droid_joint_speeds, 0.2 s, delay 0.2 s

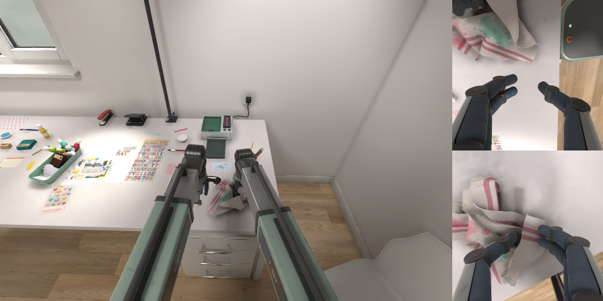R joints -12 82 169 0 -82 137, 619 -50 775, 0 -1 -100, -57 -82 1, 34, tips 0 -26 146, 12 25 147, -12 25 147. L joints -6 88 93 0 -88 -4, 560 120 844, 0 0 -100, -98 17 0, 33, tips 0 26 146, 12 -25 147, -12 -24 147. Torso joints 597. Camera 44 3 1574, 74 2 -67, 3 -100 0

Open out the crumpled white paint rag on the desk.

[-0.08, -0.01, 0.058, -0.22, -0.23, 0.10, 0.73, 0.000, 0.000, 0.000, 0.000, 0.000, 0.000, 0.000, 0.000, 0.000, 0.00, 0.00, -0.001, 0.00, 0.00, 0.00, 0.74, 0.000, 0.000, 0.000, 0.000, 0.000, 0.000, 0.000, 0.000, 0.000, 0.000]
